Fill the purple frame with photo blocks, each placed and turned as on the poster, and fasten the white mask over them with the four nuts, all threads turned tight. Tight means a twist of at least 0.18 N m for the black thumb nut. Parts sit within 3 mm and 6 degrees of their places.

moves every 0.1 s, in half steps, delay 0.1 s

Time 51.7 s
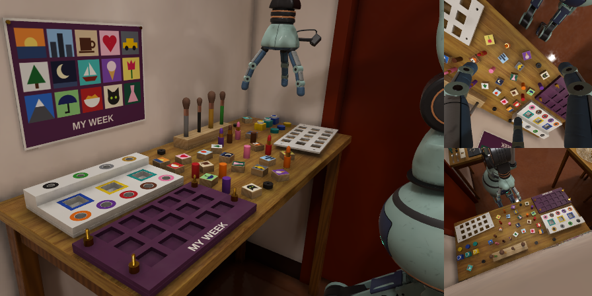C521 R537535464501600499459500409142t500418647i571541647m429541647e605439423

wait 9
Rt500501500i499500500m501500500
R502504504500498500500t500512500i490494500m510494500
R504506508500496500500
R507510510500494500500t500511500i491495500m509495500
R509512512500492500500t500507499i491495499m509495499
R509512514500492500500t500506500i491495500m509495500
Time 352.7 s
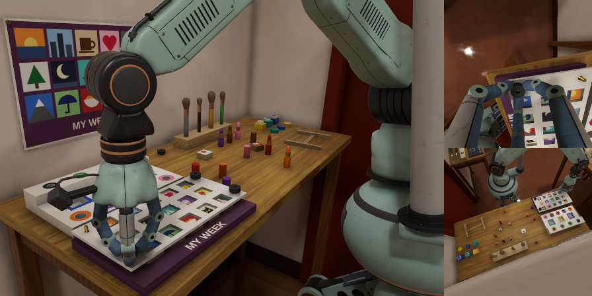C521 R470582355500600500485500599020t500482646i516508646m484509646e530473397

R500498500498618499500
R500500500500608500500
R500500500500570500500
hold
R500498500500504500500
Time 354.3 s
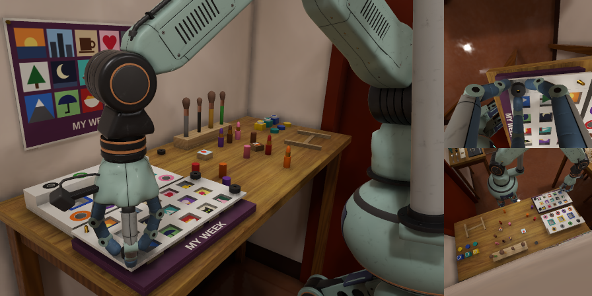C521 R470582355501600500457501590030t500477646i520511647m480511646e530473397

R500500500502382501500
R500500500500382500500t500499500m499501500
R500500500500382500500
R500500500502382501500
R500500500502384501500
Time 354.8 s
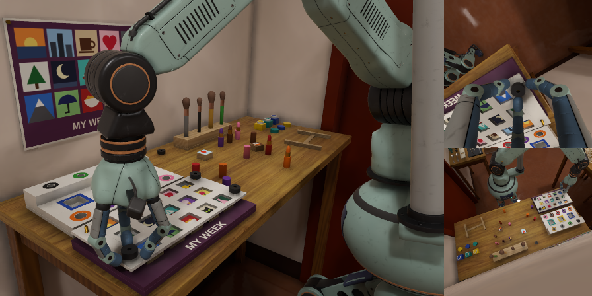C521 R470582355500600500400500501032t500476646i521512647m479512646e530473397

R500500500502382501500
R500500500503382500500
R500500500503382500500
R500500500500384500500
R500500500500384500500
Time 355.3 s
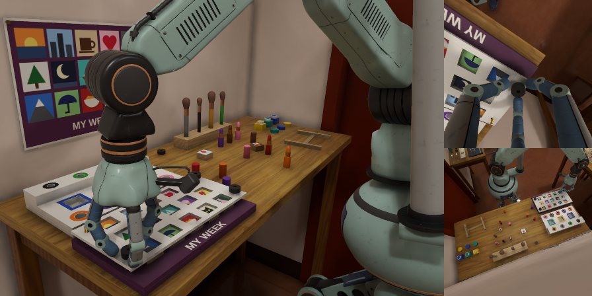C521 R470582355500600501456501410032t500476646i521512647m479512646e530473397

R500500500502382501500
R500500500502380501500
R500500500500382500500
R500500500500382500500
R500500500502382501500
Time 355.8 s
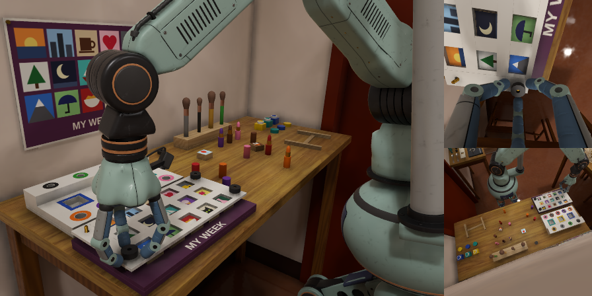C521 R470582355500600499561500421032t500476646i521512647m479512646e530473397

R500500500502382501500
R500500500502382501500
R500500500502382501500
R500500500502390501500
R500500500500432500500
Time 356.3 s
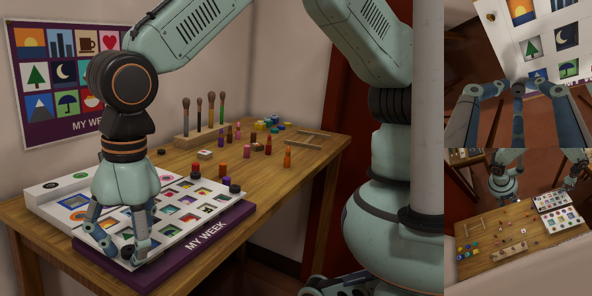C521 R470582355500600500598500520032t500476646i521512647m479512646e530473397

R500500500500476500500
hold
hold
Rt500504500i495497500m504498500
R502500501
Rt500504500
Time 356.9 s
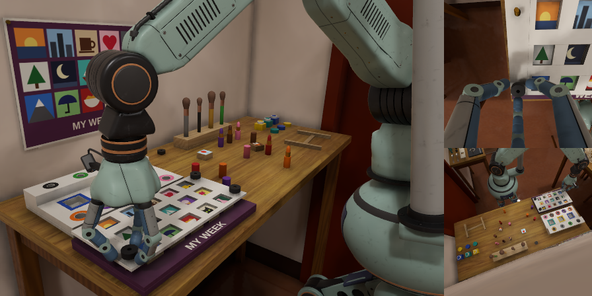C521 R470582355500600500592500540031t500476646i520511647m479512646e530473397

Rt500504500i495497499m504498500
Rt500504500i499500499m504498500
Rt500499500
Rt500501500i497499499m501499500
Rt500505498i492495497m505497497
Rt500508497i489494496m508495496
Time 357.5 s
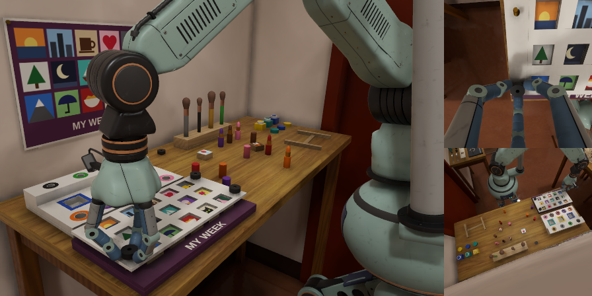C521 R470582355500600499592500539022t500481647i516509647m484510647e530472397

hold
Rm508495496
Rt500507497i491494495
R500500500500526500500
R500500500498574499500i490494495
R500500500498606499500
R500500500500616500500t500508497m508494496
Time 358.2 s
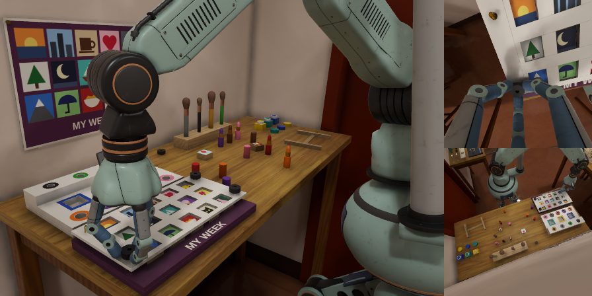C521 R470582355500600499600500504020t500481646i515509647m485510646e530472397

R500500500500620500500t500509496i488493494m510493495
R500500500498618499500i487493493m511492494
R500500500498618499500
R500500500498618499500
R500500500500618500500
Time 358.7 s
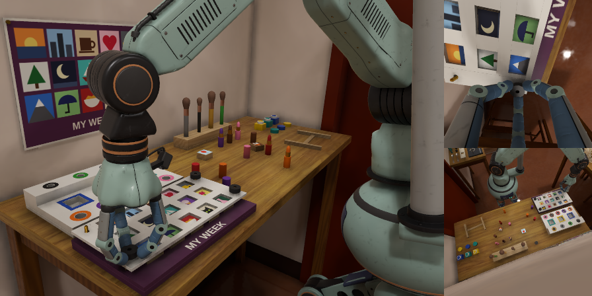C521 R470582355499600500547500412019t500482646i515509646m485510646e530472397

R499500502500618500500
R499500502498618499500
R500500503498618499500
R502500501498618499500
R502500501498620499500
